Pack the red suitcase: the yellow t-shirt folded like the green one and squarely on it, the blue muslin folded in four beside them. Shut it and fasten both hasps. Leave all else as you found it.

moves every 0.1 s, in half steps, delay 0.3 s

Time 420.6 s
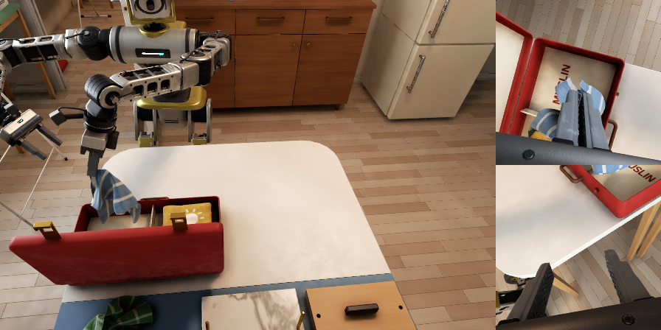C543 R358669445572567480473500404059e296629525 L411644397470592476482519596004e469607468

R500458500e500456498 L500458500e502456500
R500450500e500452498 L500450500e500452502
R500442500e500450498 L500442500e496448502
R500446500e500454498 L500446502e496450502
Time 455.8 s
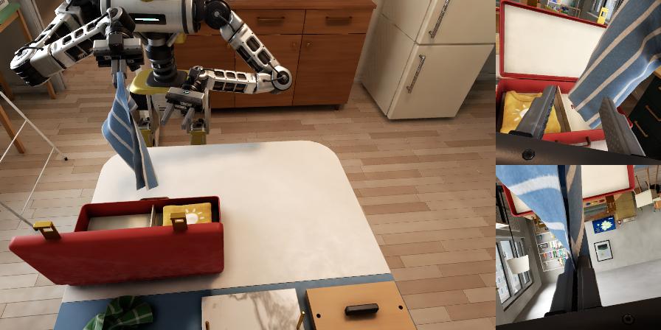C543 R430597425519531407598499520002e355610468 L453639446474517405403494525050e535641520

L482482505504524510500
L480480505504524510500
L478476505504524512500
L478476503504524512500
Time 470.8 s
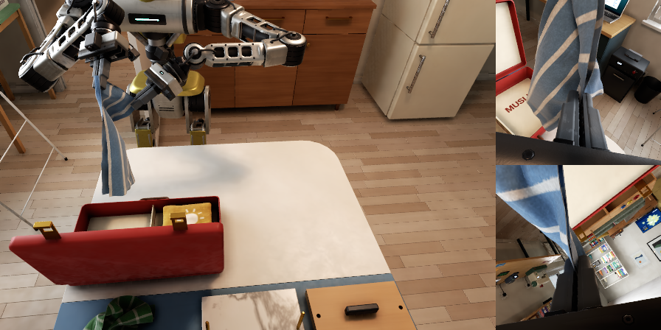C543 R417600424504551414589460480002e358616469 L429621440430545445440505580002e536597492

R476508501515520478500e470470495 L502492494497506472500
R478508503515520478500e468470497 L500490494497506472500
R478508503515518478500e472478501 L500490492497506472500
R478510503515518478500e476486503 L500492492497506474500
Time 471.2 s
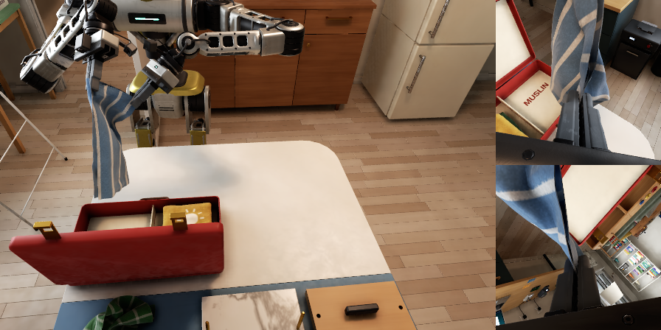C543 R412601425501559419579450465002e355614469 L430620439437556446445518582002e533589488

R480512503515518478500e478490503 L500492492495506474500
R482510503515520478500e478494503 L500490492497506474500
R482510503515520478500e482496503 L500490492497506474500
R482510503513518478500e484500505 L498490492497506474500
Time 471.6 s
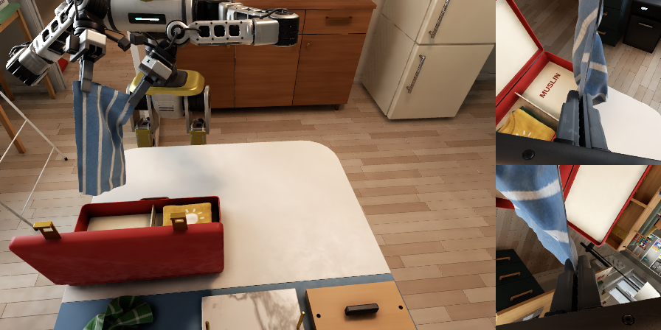C543 R407604425501568426564443449002e349610469 L430618438448567447454530584002e528582484

R482510503513516480500e486502506 L498490492497506474500
R484512505513516480500e478498507 L498490492497506476500
R486512506513516482500e480492505 L496492494497506478500
R486510504513516482500e476492507 L496490492497504478500
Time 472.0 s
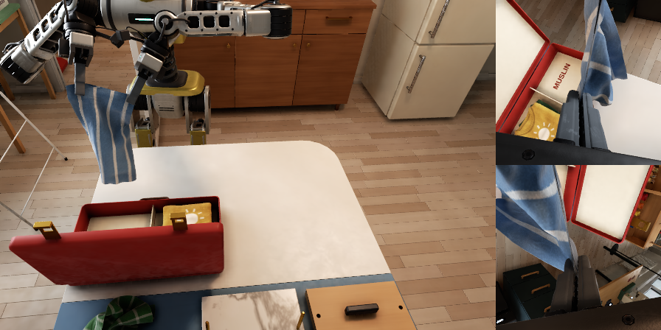C543 R404606426503575433546440435002e346610470 L429616436459575448465540585002e521575481

R488508504513514482500e476490507 L496490492497504478500
R488508504511514484500e472490509 L496490492497504480500
R490510506510514486500e478488507 L496492494499504482500
R492510504510512486500e476488509 L496492494499504482500
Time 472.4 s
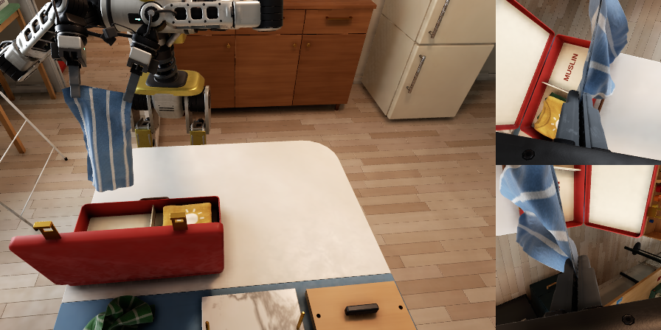C543 R401608427506580440530442424002e341608472 L429614434471580447476547585002e514570479

R492508504508512486500e478492509 L496494494499504484500
R492506504506510488500e484496507 L496494496498504486500
R496504502504506494500e492498504 L498496496498502492500
R498502500502502498500 L500498498
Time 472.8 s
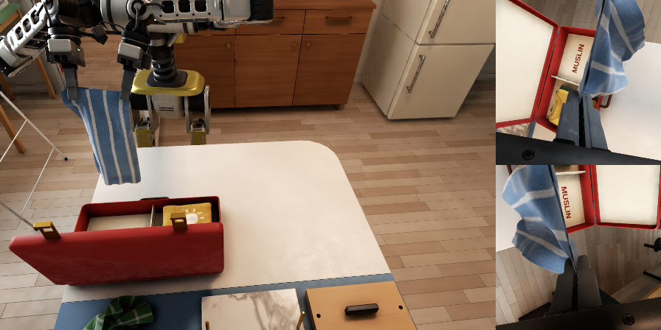C543 R398610428509584446516445418002e336605473 L428612433480582447486551585002e508566477

hold
hold
hold
hold
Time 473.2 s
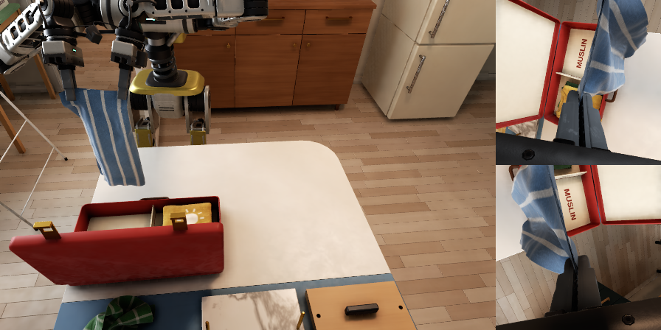C543 R398611428511585448510447416002e335605474 L427611432484583446490553584002e507565477

hold
hold
hold
hold
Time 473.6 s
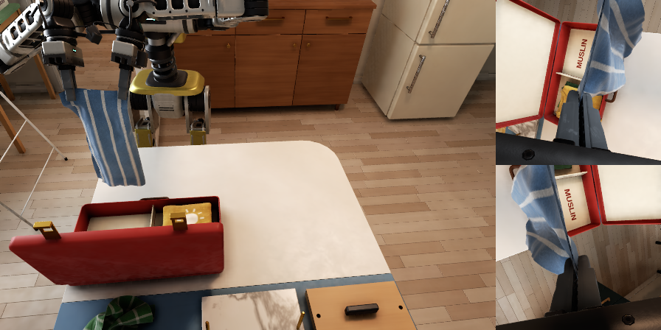C543 R398611428511585448510447416002e335605474 L427611432484583446490553584002e507565477

hold
hold
hold
hold
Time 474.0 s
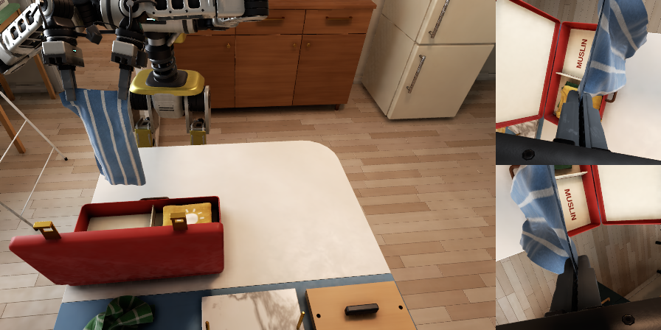C543 R398611428511585448510447416002e335605474 L427611432484583446490553584002e507565477

hold
hold
hold
hold
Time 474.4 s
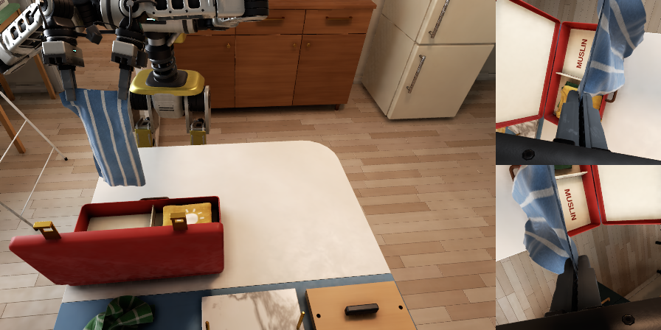C543 R398611428511585448510447416002e335605474 L427611432484583446490553584002e507565477

hold
hold
hold
hold
R500500488e496488500 L500500488
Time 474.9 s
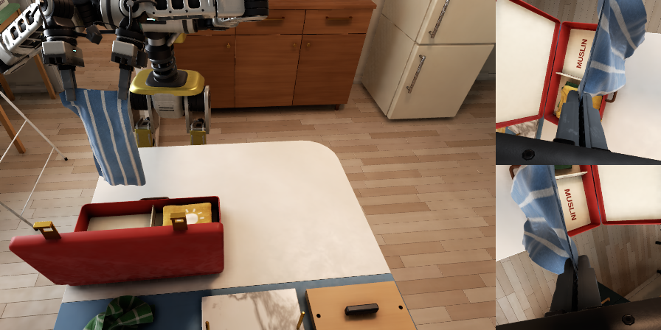C543 R398611428511585448510447416002e335605474 L427611432484583446490553584002e507565477

R499500474500498498500e492480502 L499500474498500498500
R497500468e492484502 L497502466
R497500468 L497502466
R499502468 L499502468
R499502466 L501502468e492502496
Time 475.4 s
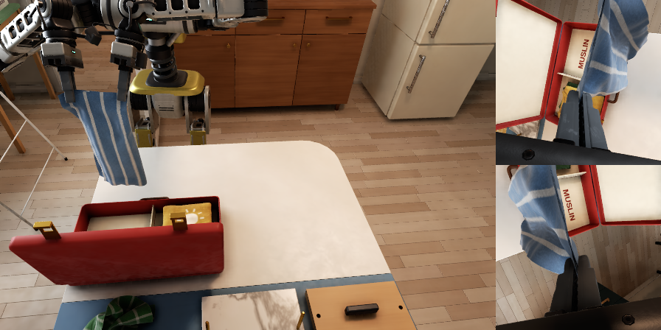C543 R398611425512585448511447416002e333603474 L427611428484583446490553584002e505566476

R499504466498502500500 L499506468498500500500e492502496
R499504468 L499506468e492506494
R499506470498500500500 L499508468e492508494
R499508470 L499506470498500500500
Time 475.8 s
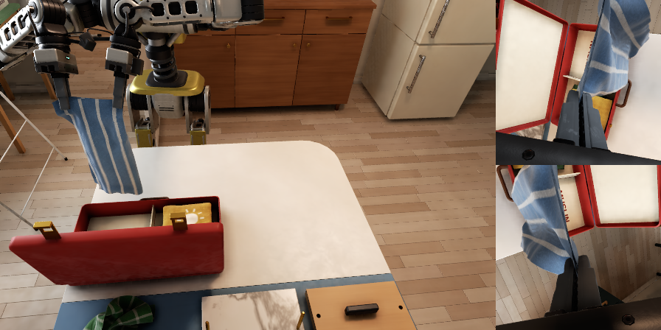C543 R397612418512585448510447416002e335602473 L427612421484583446490553584002e503567475

R499512470498500500500 L501510472
R501516472 L501516472498500500500
R501526474498500500500 L501526472
R501534474 L501534474498500500500
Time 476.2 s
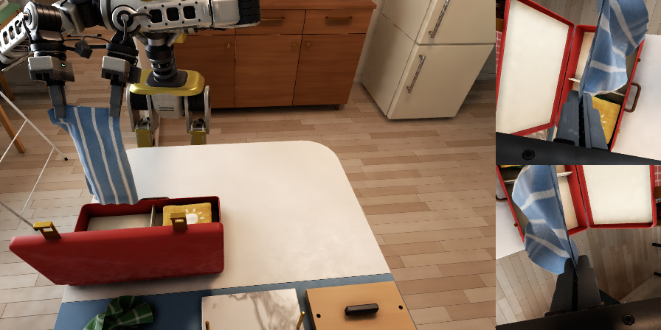C543 R397613411512584447510446417002e337602472 L427613414484582445490554583002e501569473

R501540480498500498500 L501540480496500500500
R500544486496500500500 L500542486
R500544492496500500500e498534508 L502544492498500500500
R500544492 L502544492496500500500
